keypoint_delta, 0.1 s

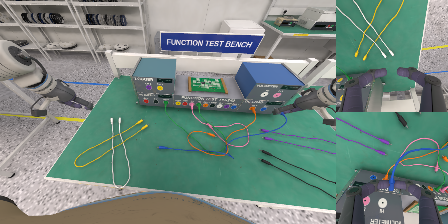R 473 373 306, -6 94 33, -99 -1 -14, 7, tips 0 -12 129, 0 11 130. L -335 341 306, 6 96 29, -98 0 20, 19, tips 0 18 130, 0 -17 130. Base. Camera 1384, 0 77 64, 100 0 0

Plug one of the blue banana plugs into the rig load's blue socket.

R536555505506497503519497510t500518487i500473478 L500500500505500499496500501t500500500i500500500 B500500500
